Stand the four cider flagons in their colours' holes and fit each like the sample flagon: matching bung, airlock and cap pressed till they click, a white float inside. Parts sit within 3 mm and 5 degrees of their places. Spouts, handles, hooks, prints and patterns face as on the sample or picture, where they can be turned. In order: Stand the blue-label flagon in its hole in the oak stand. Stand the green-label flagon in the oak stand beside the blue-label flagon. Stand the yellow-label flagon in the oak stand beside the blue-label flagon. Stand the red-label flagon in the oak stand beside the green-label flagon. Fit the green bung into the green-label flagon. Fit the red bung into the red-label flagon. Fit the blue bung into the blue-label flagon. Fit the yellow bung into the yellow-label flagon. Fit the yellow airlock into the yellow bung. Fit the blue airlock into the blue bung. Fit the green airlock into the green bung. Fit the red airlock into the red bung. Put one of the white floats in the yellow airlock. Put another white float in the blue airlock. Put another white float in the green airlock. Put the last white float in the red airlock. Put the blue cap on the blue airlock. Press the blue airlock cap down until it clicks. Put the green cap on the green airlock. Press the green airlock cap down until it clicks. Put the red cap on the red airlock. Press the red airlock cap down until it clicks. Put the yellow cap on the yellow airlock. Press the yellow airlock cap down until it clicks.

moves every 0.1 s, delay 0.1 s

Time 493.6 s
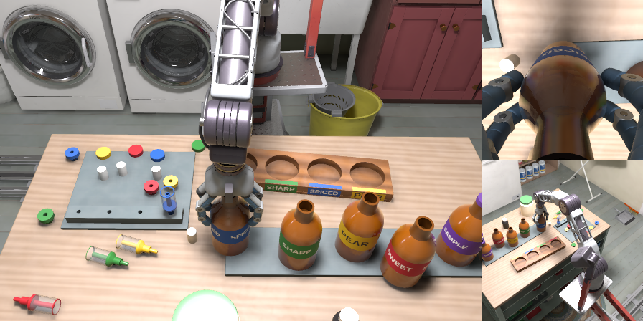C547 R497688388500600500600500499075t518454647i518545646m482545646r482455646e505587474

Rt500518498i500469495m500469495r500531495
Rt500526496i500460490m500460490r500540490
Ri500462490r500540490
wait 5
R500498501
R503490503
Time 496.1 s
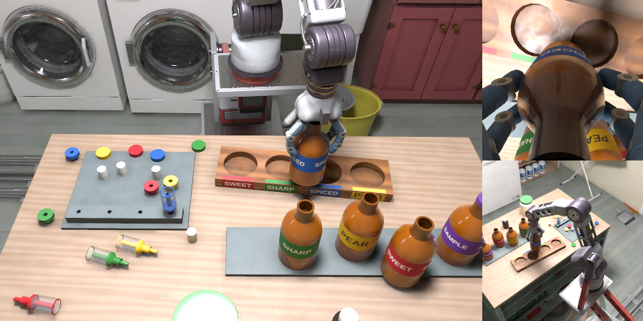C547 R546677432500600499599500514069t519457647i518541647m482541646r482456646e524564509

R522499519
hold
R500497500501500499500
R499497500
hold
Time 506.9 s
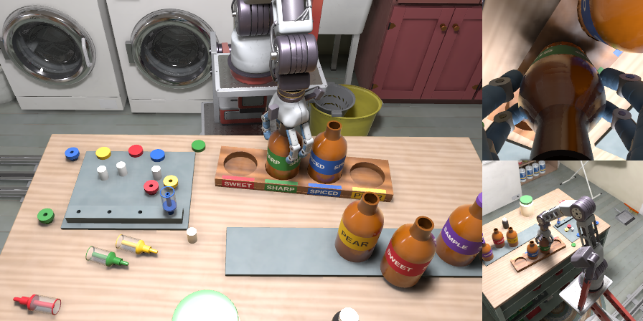C547 R529688440501600500552500414076t519453646i518545647m482544647r482454646e518564510

Rt499497500i500506500m500506500r500496500
Ri500502500m500502500
hold
Ri500499500
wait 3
R500483500
R500465499
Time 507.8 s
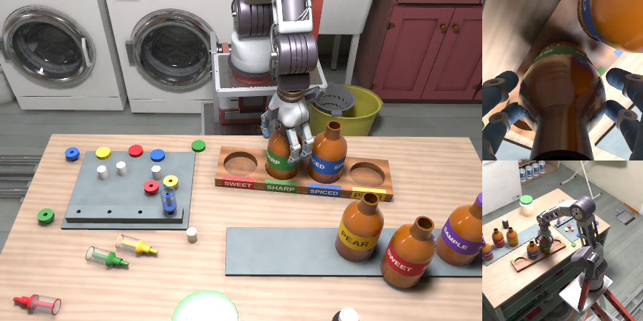C547 R529688440501600500552500414086t518449646i518551647m482551647r482449646e518564510

R500456500
R500458499
R502459497
R505463492500502500500t500499500i500501500m500501500r500499500
R513473480500504500500
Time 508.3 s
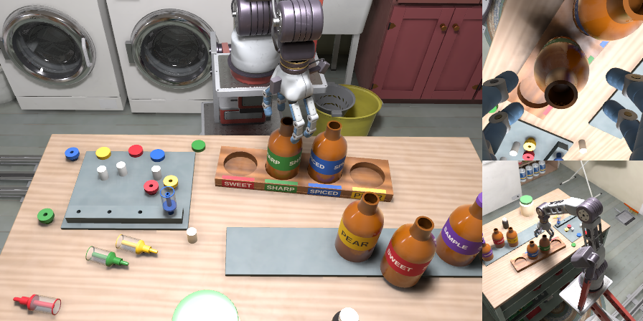C547 R529666439501600500551499414086t518449646i518551647m482551647r482449646e517560522

R521482468500506500500
R526489460501508500500i500501500
R528491458500509500500
R528495457500509500500
R528497457500509500500
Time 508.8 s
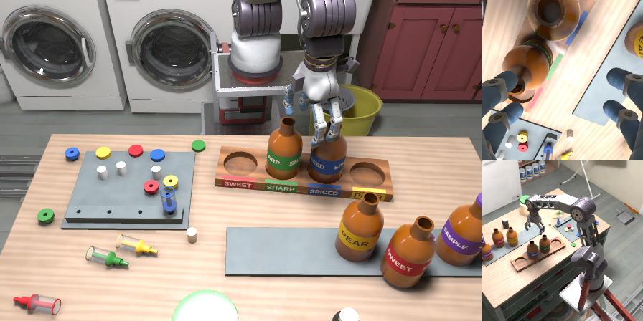C547 R542657421500600500540500408087t518448646i518551647m482552647r482449646e523566506

R528500456500509500500
R529503457499509500500
R528506457499509500500
R528509457499509500500
R528511457499509500500
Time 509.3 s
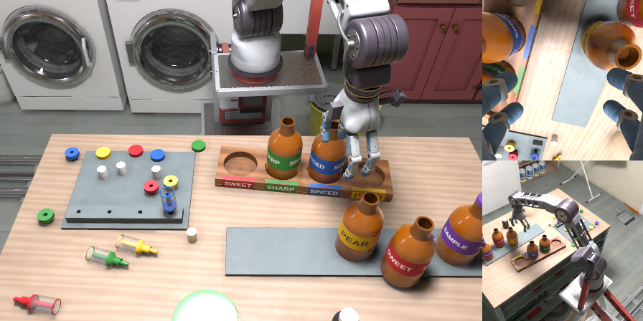C547 R557658399500600500524500403087t518448646i518552647m482552647r482449646e532579485

R526510460499508500500
R517506475500505499500
R506502491
hold
R499500500499500500500
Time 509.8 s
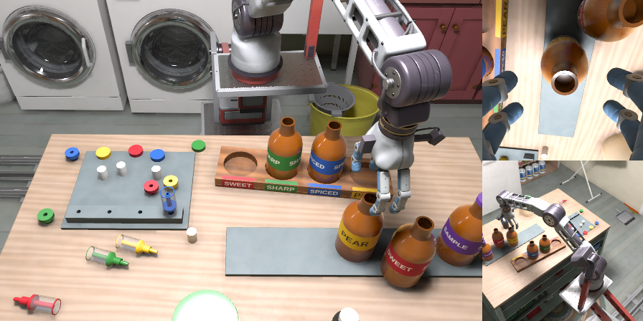C547 R566661386501600500515500401087t518448646i518552647m482552647r482449646e537590474

hold
hold
R500515499
R500530498
R500540498
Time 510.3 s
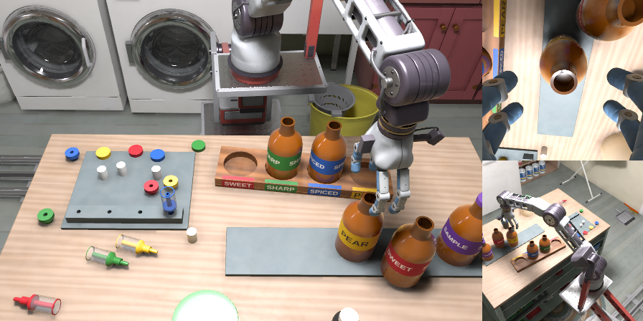C547 R566665385501600500515500401087t518448646i518552647m482552647r482449646e537591474

R500539500
R500538500
R500534500t500502500i500499500m500499500r500502500
R500527500t500506500i500495500m500495500r500506500
R500518500t500509500i500492500m500492500
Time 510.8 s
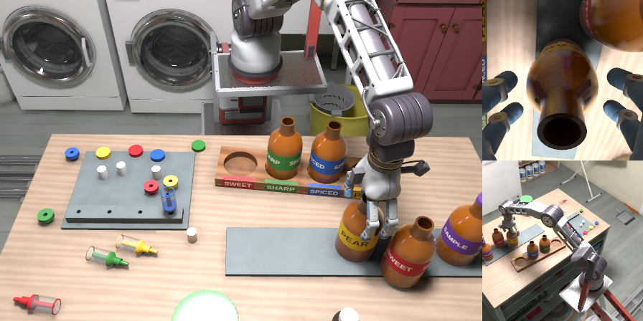C547 R566684385500600500514500401086t518449646i518551647m482551647r482449646e538595470

R500508500t500509500i500495500m500495500r500506500
Rt500501500i500495500m500495500r500506500
Rt500495500i500499500m500499500r500501500
Rt500505500i500485499m500485499r500514499
Rt500517498i500471495m500471495r500529495
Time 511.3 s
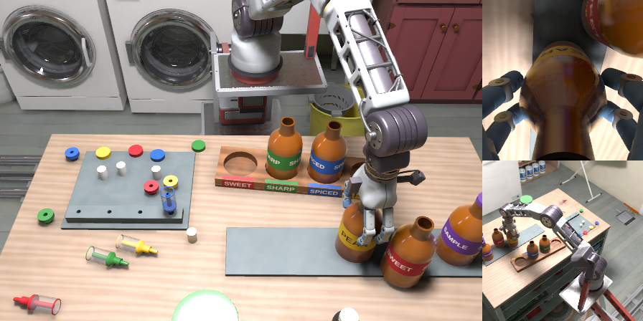C547 R566687385501600500514500401075t518454647i518544647m482544647r482456646e538595470

Rt500526496i500461490m500460490r500540490
hold
hold
Rm500463491
Ri500464491
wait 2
R500498501
R501490504500502500500
R503481510500504500500
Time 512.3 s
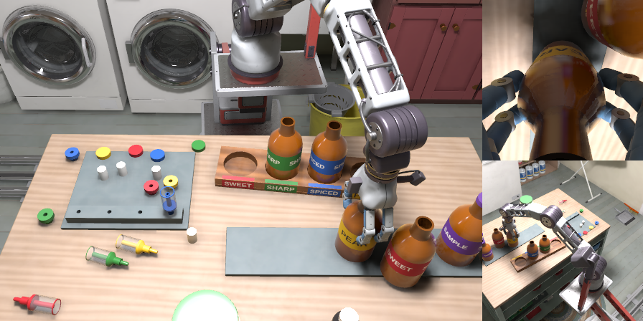C547 R566687385500600500514500401069t518457646i518542646m482542647r482457646e538595470

R507474520500507500500
R511473531500510500500
R513477539500513500500
R514481542500515500500
R514487542500515500500
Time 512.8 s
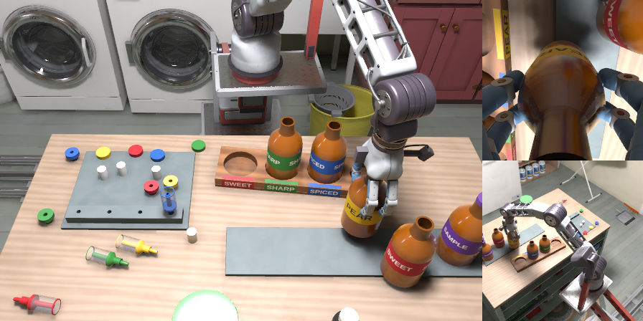C547 R570677400500600500497500400069t519456646i518542646m482542647r482457646e538582484

R515490543500514500500
R514495544500514500500
R514499544501515500500
R514501544501515500500
R514502541500514500500
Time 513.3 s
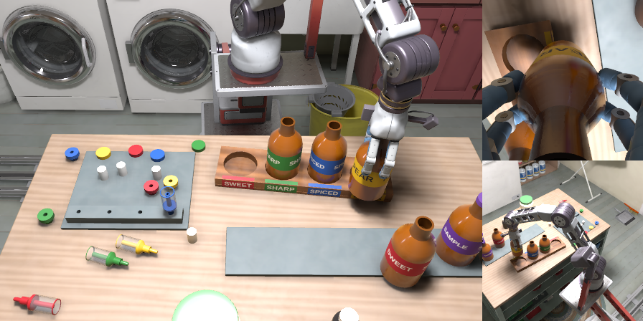C547 R577676422500600500470500405069t519456646i518542646m482542647r482457646e539572499

R509500526500508500500
R503499509
hold
hold
R502502504
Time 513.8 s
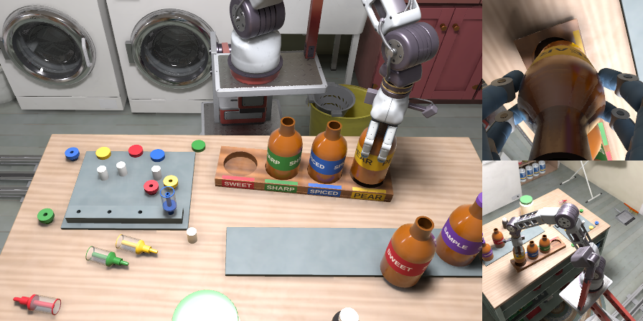C547 R580677431500600500461500408069t519456646i518541646m482541647r482457646e539570503

R504507509
R504509509
R502508505
R500509502
R500510501
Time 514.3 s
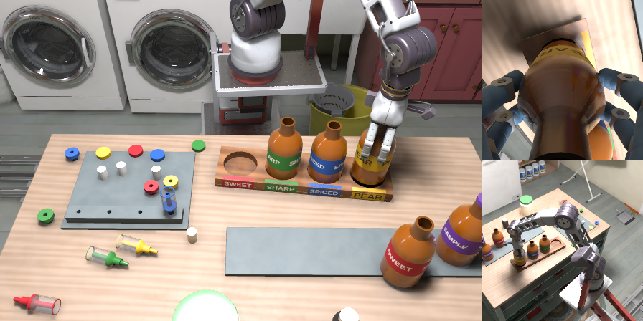C547 R581682434500600500461500408069t519456646i518541646m482541647r482457646e540570503

R500511500
R500511500
hold
R500500501
hold
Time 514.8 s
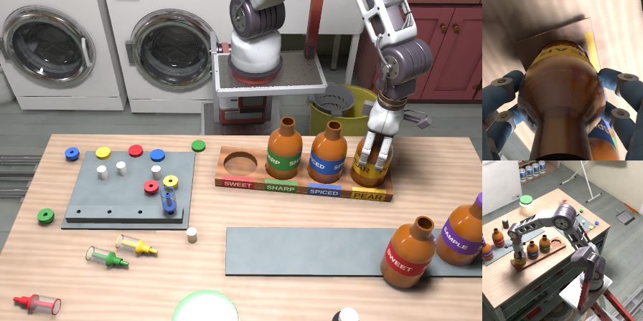C547 R581688434500600500461500408069t519456646i518541646m482542647r482457646e542572501

hold
R500501500t500512499i500481497m500481497r500520497
Rt500501500i500500501m500500501r500501500
R500500500t500499500i500501500m500501500r500499500
R500499500
Rt500499500i500500499m500500499
Rt500499500r500499500
Rt500495500i500504500m500504500r500496500
Rt500494500i500508500m500508500r500493500
Rt500496500
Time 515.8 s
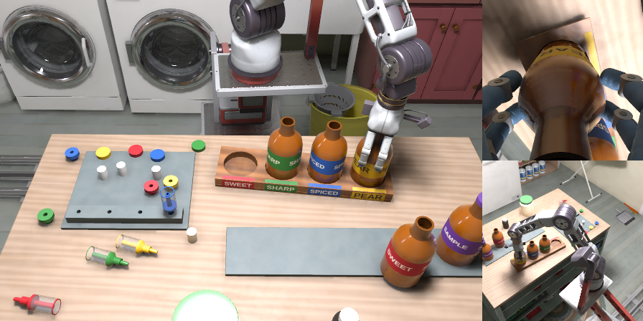C547 R581687434500600500461500408081t519450647i518547646m482547647r482451646e542572501

R500491500i500504500m500504500r500498500
R500473500
R500458500i500499500m500499500
R500453500
R500455497
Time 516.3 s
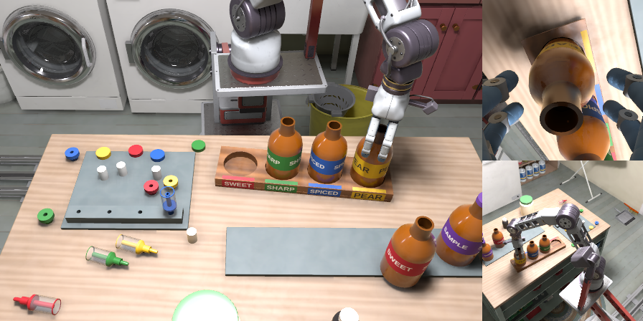C547 R581673435500600500461500408086t519449647i518551646m482551646r482449646e538568506

R501460488
R502469475500500500500t500499500i500501500m500501500r500499500
R503480459499500500500
R504487449498500499500
R505492444498500499500m500501500
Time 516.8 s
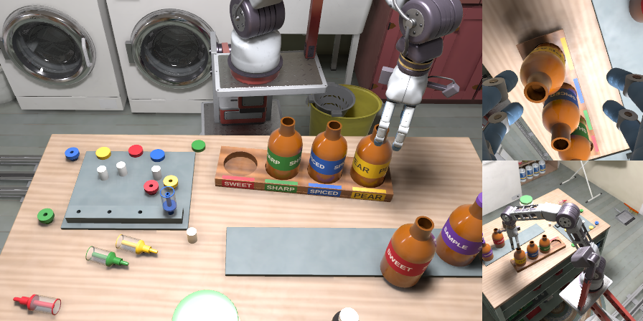C547 R582658422501600499461499408087t519449647i518551646m482551646r482449646e538569503

R505494443498500499500
R505499443497500499500
R505503444
R505507444497500499500
R505509446
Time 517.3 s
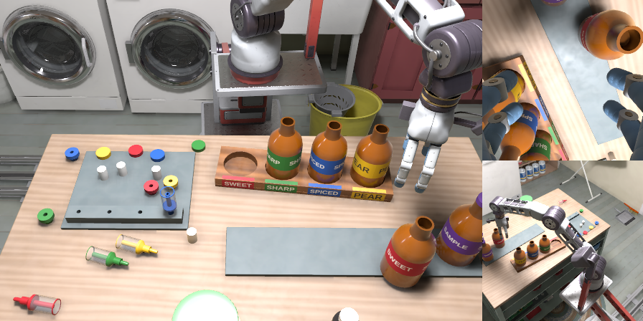C547 R586658389503600495461497408087t519448647i518551646m482552646r482448646e545590478

R504508452497500499500
R504509457
R503505470
R501504486
hold
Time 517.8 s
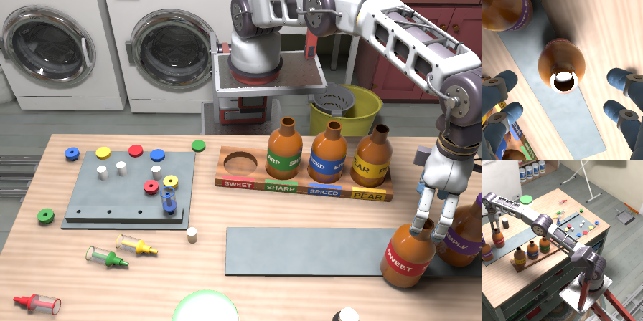C547 R588661371503600493461495408087t519448647i518551646m482552646r482448646e549613461

R500499500
hold
hold
R501509500
R501524499499501500500
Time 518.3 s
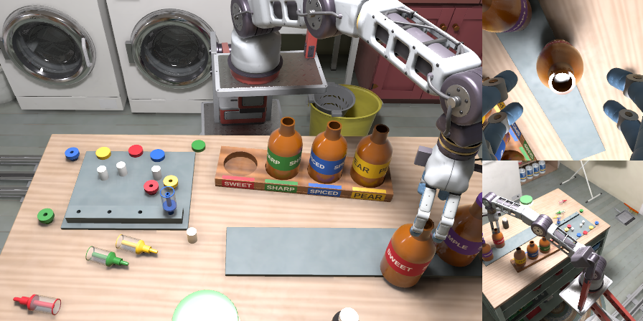C547 R588662371503600493461495408087t519448647i518551646m482552646r482448646e549613462

R501535498500501500500
R500539499502500501500
R500540499503500501500
R500538500503500501500t500501500i500499500m500499500r500501500
R500530499502500501500t500504500i500495500m500496500r500505500
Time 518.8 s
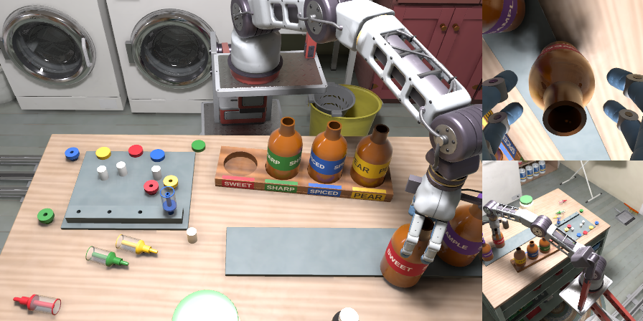C547 R588681371502600496460497408087t519448647i518551646m482552646r482448646e550616460

R500522500t500508500i500494500m500492500r500506500
R500511500t500509500i500494500m500495500r500506500
R500504500t500502500i500494500m500495500r500506500
Rt500496500i500495500m500495500r500506500
Rt500505500i500485499m500484499r500515499
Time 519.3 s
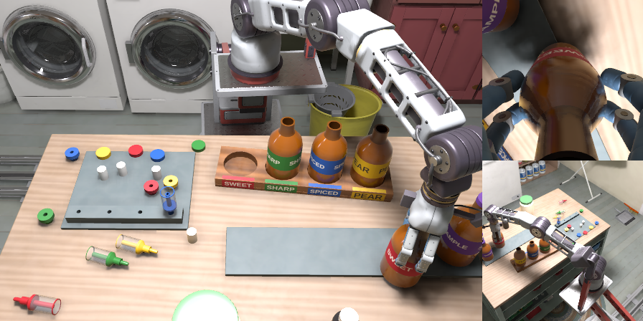C547 R588687370501600496460497408075t519454647i518544646m482545646r482455646e551618459

Rt500517498i500471495m500470495r500529495
Rt500526496i500462491m500461491r500540491
hold
hold
Rt499522496
Rm500462490
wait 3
R498494502
R493485505
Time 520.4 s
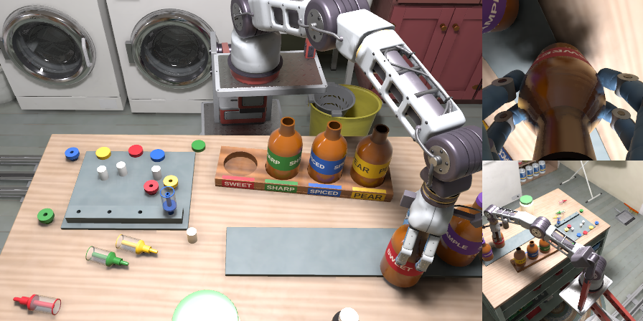C547 R588687370501600497460497408068t519457646i518541646m482542646r482456646e551619459

R483480511500501500500
R471480519
R463484525500502500500
R460487527500502500500
R459489528500502500500
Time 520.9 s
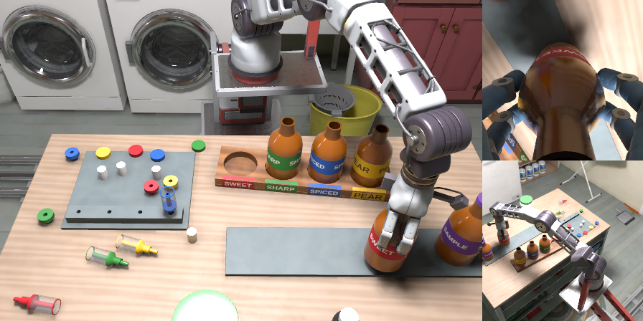C547 R575681379501600497458497409068t519457646i518541646m482542646r482456646e541598469

R458491528500502500500
R458490528500502500500
R459491528501503500500
R459491528
R459491527500502500500
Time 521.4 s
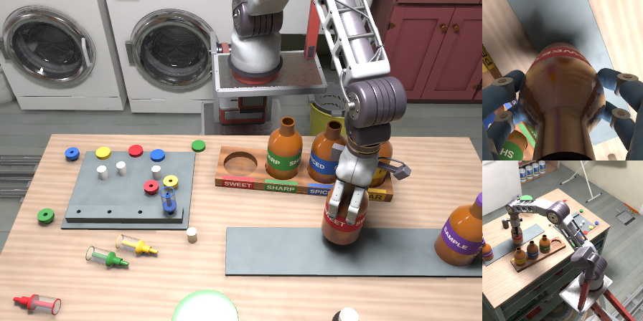C547 R553678393502600497455498411068t519457646i518541646m482542646r482456646e529581482

R458491528500502500500
R458491528501502501500
R459491528501502501500
R459491528500502500500
R459491528500502500500
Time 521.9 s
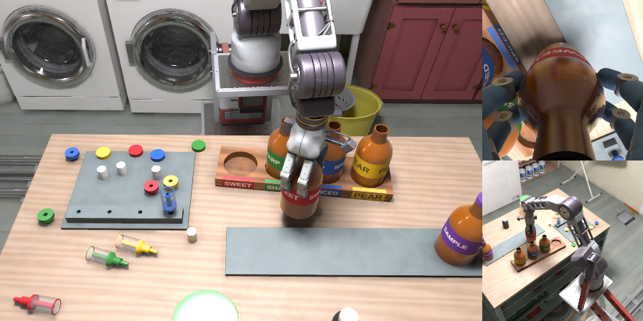C547 R531675408501600497452498413068t519457646i518541646m482542646r482456646e519571495

R458492528501502500500
R460492528501503501500
R461493529
R466496531500502500500
R471500535500502500500
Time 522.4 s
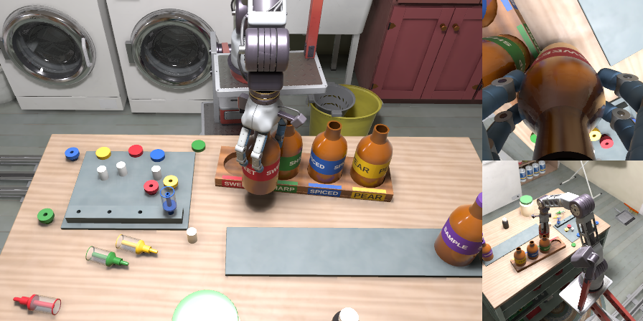C547 R510673422501600497448498414068t519457646i518541646m482542646r482456646e511564508

R479505539500502500500
R485509542500502500500
R491508533501502500500
hold
R500499502
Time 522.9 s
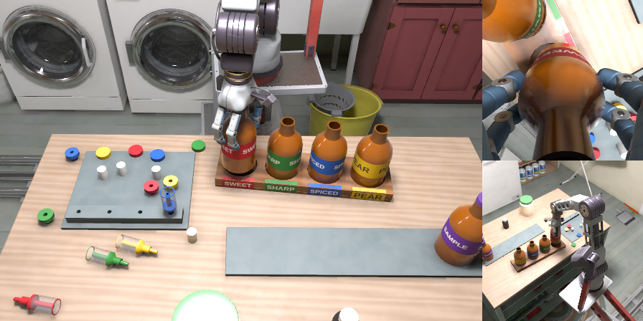C547 R501678440501600497445498416068t519457646i518541646m482542646r482456646e509561518

R500497500500500501500
R500497500
hold
hold
R502500502
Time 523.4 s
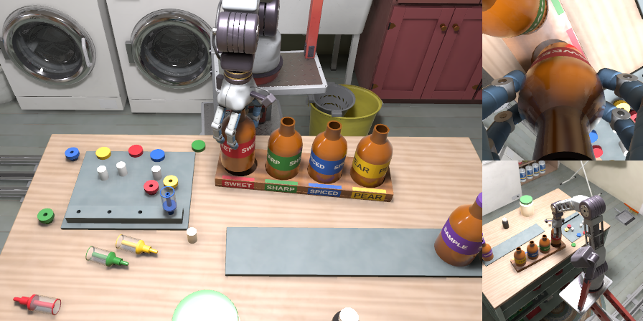C547 R501678440500600497445497416068t519457646i518541646m482542646r482456646e509561518

R505505506
R506509507500499500500
R504508505
R502508502
R501509501
